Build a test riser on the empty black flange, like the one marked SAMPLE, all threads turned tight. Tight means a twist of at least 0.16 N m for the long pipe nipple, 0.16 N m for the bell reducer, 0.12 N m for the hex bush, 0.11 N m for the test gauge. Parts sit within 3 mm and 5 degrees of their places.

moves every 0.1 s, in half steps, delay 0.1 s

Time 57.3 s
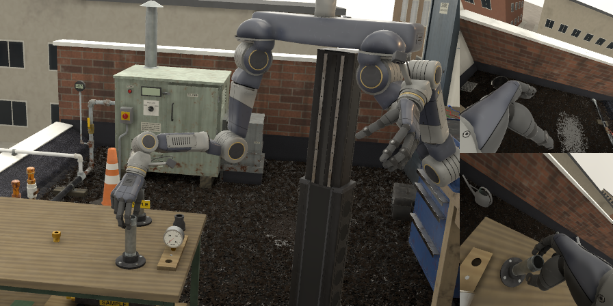C516 R439667628499600501489500401040t515519625i524574625m506574625r490541565l479539560e502622692 L586578546425566492472480594096t515512623i521394624m504394625r487393622l472396602e652604604

R500498502500396498500
R502498502500396500500
R502498502500398500500
R502498502500406500500
R500498502500424500500
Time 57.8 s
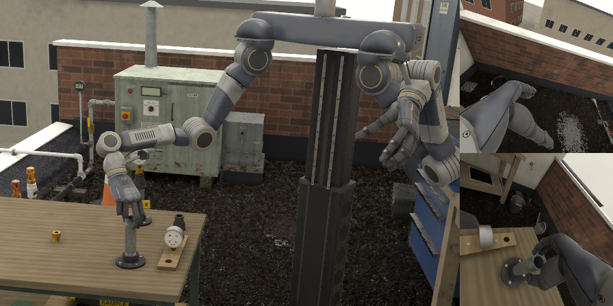C516 R439667628500600500575501434040t515519625i524574625m506574625r490541565l479539560e477607683 L586578546425566492472480594096t515512623i521394624m504394625r487393622l472396602e652604604

R502498502500448500500
R501498504500474500500
R501498504
hold
hold
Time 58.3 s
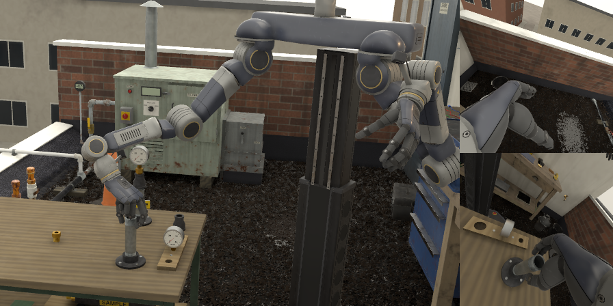C516 R439666628500600500593500462040t515519625i524574625m506574625r490541565l479539560e473602678 L586578546425566492472480594096t515512623i521394624m504394625r487393622l472396602e652604604

hold
hold
R504500499
R504500499
hold
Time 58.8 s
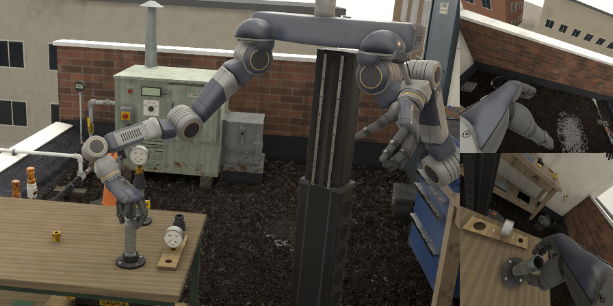C516 R439667628500600500593500462040t515519625i524574625m506574625r490541565l479539560e473602678 L586578546425566492472480594096t515512623i521394624m504394625r487393622l472396602e652604604

hold
Rt500506500i500495500m500495500
hold
Rt500506500i500495500m500495500
R502498502500502500500t500505500i500495500m500495500
Rt500505499i500498500m500498500
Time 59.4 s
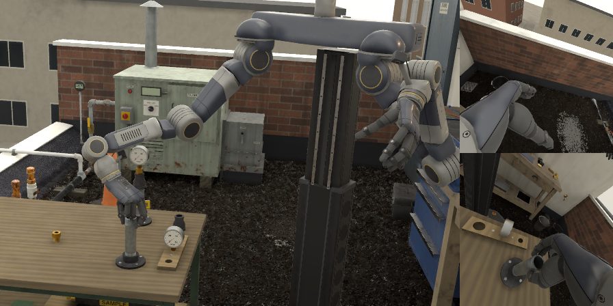C516 R439667628500600500592500462029t515525625i524568625m506568625r490541565l479539560e473602678 L586578546425566492472480594096t515512623i521394624m504394625r487393622l472396602e652604604

R502498502498508500500t501514496i499495499m500495498r500500498l500501498
R502500502498526500500t502524492i498491497m499491496r500500497l501500497
R502500502500548500500t502522493l501501497
R504498501500574500500t503522493i499490497m500490496r500500497l501501497
R504498501500596500500r500500497
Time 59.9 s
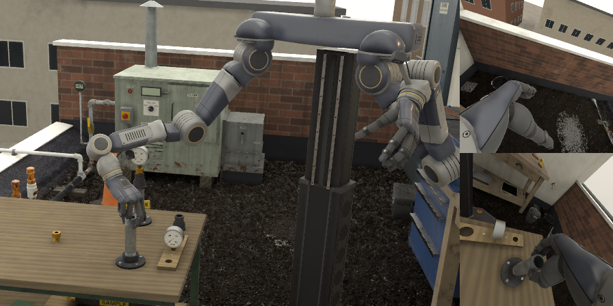C516 R439667628500600500573500432025t515527624i524567625m506567625r490541562l479540556e480610684 L586578546425566492472480594096t515512623i521394624m504394625r487393622l472396602e652604604

R502498500500604500500m500490497l500500498
R502498500500604500500t503521494r500500497l500500498
R502498500500604500500
R502498500500606500500t503519494i498491498m500491497r500501497l500501498
R502500500500604502500t503518495i498492498l500501498
